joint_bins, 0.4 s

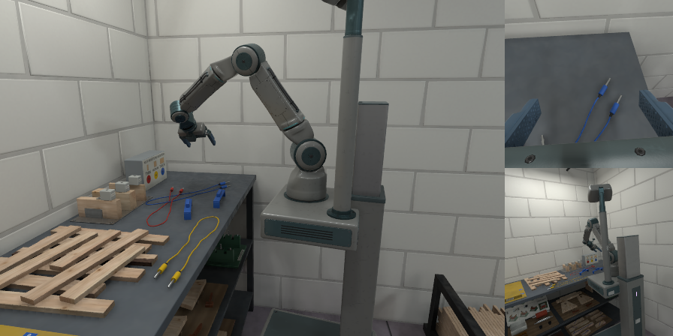R joints -21 28 -23 102 -43 61 -73, 559 -138 225, 0 -74 -68, -99 -9 11, 110. Torso joints 538. Base. Camera -122 1143 467, 32 -92 -24, -95 -32 0

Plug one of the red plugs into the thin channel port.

107 171 119 113 126 81 142 255 128 128 128 128
